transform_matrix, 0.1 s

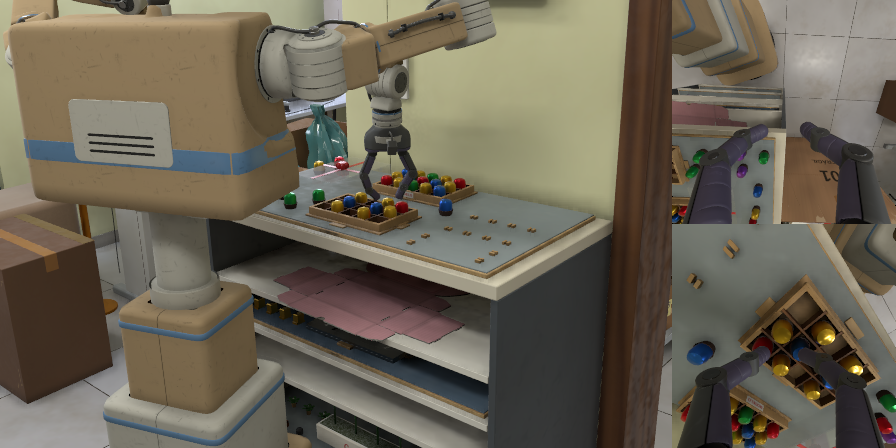R 375 -256 75, 9 5 -100, -42 91 0, 30, tips 0 -24 146, 0 23 146. L 316 260 185, -1 0 -100, 26 97 0, 35, tips 0 26 147, 0 -25 146. Base. Camera -1097 -814 550, 86 40 -32, 40 -91 -4
right matrix: -0.902 -0.423 0.087 0.375 -0.421 0.906 0.046 -0.256 -0.098 0.005 -0.995 0.075; gripper: 0.030; thumb: 0.000 -0.024 0.146; index: 0.000 0.023 0.146
left matrix: -0.967 0.255 -0.005 0.316 0.255 0.967 0.000 0.260 0.005 -0.002 -1.000 0.185; gripper: 0.035; thumb: 0.000 0.026 0.147; index: 0.000 -0.025 0.146
base: 0.000 0.000 0.000

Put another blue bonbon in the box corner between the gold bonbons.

right matrix: -0.905 -0.423 0.051 0.413 -0.423 0.906 0.023 -0.303 -0.056 -0.001 -0.998 0.075
left matrix: -0.967 0.255 -0.005 0.316 0.255 0.967 0.000 0.259 0.005 -0.001 -1.000 0.186; index: 0.000 -0.025 0.147
